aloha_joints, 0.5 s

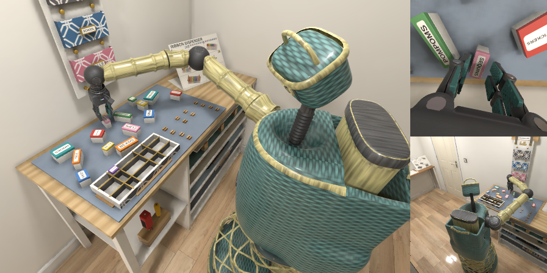R joints 110 33 72 78 97 84 -105, 921 -200 89, 17 -10 -98, 53 85 0, 40. Torso joints 437. Base. Camera 195 574 768, 18 -73 -66, -96 -27 3
[1.918, 0.570, 1.259, 1.364, 1.685, 1.465, -1.827, 0.35, 0.437, 0.000, 0.000, 0.000]

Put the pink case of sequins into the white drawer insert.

[1.897, 0.570, 1.249, 1.360, 1.673, 1.441, -1.827, 0.35, 0.437, 0.000, 0.000, 0.000]
